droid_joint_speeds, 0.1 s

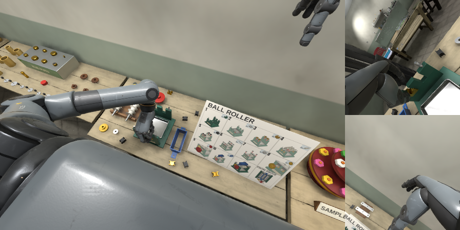R joints 91 74 -53 105 -98 91 -128, 522 -122 1378, 1 0 -100, 100 0 1, 96, tips 17 -13 122, 29 106 123, 6 107 125, -18 107 121. L joints 15 61 -43 120 90 -99 -139, 308 220 923, -3 -29 -95, 100 -10 -1, 28, tips 17 -24 123, 25 -69 125, 6 -68 125, -13 -40 64. Torso joints 810. Base. Head 22 60. Camera 112 25 1548, 46 18 -87, 37 -93 0

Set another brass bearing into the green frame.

[0.00, -0.01, 0.00, -0.01, 0.00, 0.00, -0.01, 0.00, 0.000, 0.000, 0.000, 0.000, 0.000, 0.000, 0.000, 0.000, 0.000, 0.000, 0.000, 0.000, 0.07, 0.06, 0.24, 0.36, 0.33, -0.04, 0.54, 0.71, 0.000, 0.000, 0.000, 0.000, 0.000, 0.000, 0.000, -0.009, 0.000, 0.000, 0.000, 0.000, 0.000, 0.000, 0.000, 0.00, 0.00, 0.00]
